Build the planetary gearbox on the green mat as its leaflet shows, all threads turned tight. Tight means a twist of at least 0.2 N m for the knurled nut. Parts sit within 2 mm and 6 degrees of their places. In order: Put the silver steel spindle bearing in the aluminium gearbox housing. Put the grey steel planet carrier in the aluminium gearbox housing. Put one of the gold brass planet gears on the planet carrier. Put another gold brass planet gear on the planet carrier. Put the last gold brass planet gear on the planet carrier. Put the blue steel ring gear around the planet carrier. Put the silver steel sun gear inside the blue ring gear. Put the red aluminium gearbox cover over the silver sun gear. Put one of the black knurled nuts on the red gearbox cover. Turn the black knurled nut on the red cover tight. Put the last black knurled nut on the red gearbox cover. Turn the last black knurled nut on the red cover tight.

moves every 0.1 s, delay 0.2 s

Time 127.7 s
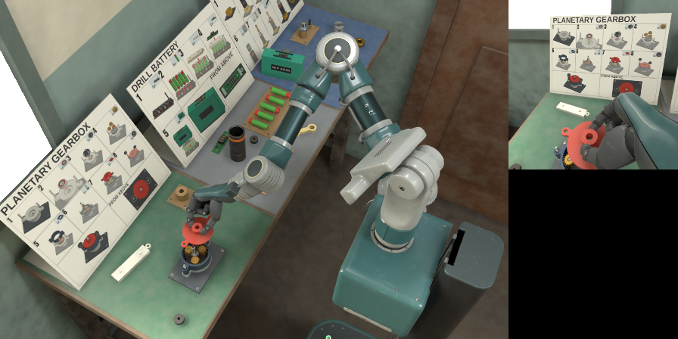C555 R464782406466578448416500554010t515529624i515564625m507545563r489543556l478542551e548712477

R496511490500488500500e495513502
R498513495500493500500e497510503
R500508498500497500500t503516495i503483494
hold
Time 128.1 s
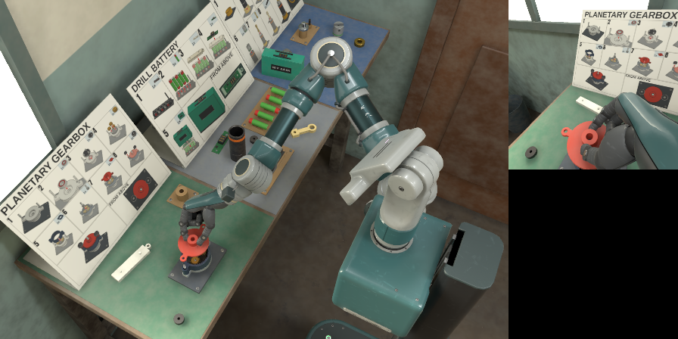C555 R462786400478578442406500535010t515529624i515564625m507545563r489543556l478542551e545715477

hold
R500502499500502501500
R500504499500504501500
R500506499500505500500
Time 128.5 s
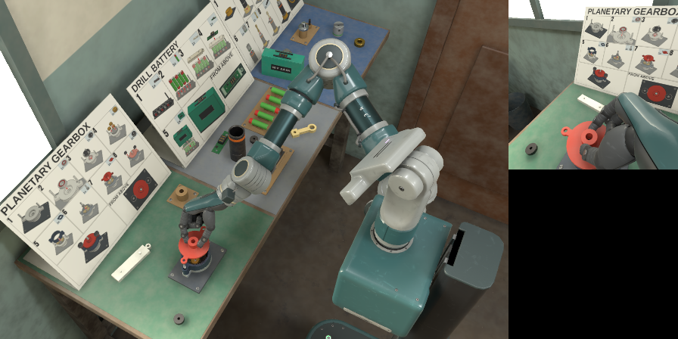C555 R462787400479578441406500534010t516529624i515563625m507545563r489543556l478542551e545717477

R500507499
R501510499500502500500
R501512499
R501512498
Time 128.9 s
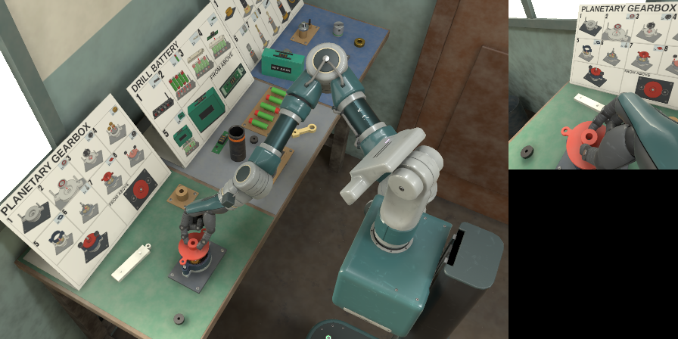C555 R461790400476578443408500539010t516529624i515563625m507545563r489543556l478542551e544721478

R500511499e500515504
R500511499e501518505
R501511499e502518505
R500508498
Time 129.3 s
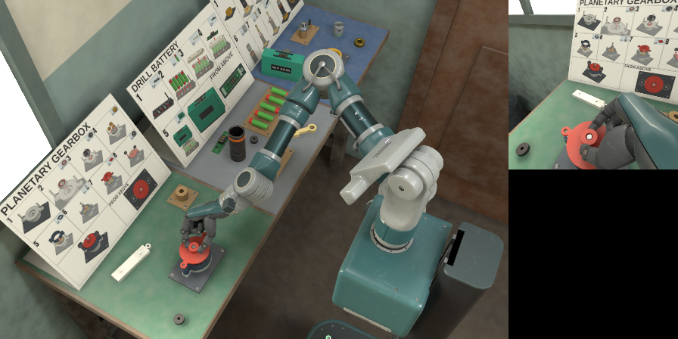C555 R461795400475578443408499540010t516529624i515563625m507545563r489543556l478542551e543726479

hold
hold
hold
hold
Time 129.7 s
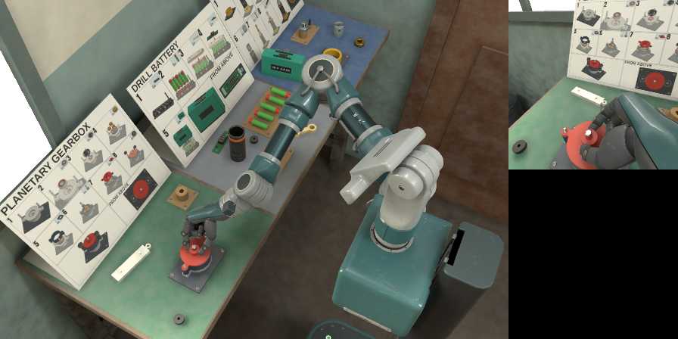C555 R461798400475578443408500539010t516529624i515563625m507545563r489543556l478542551e543731480

Rt502512497i502488496
Rt500504499i500496499
Rt500499500i500501500
R500500499500501499500t500499500i500501500
R500500499500500500500t500498500i500501500
R501499498t500498500i500502500
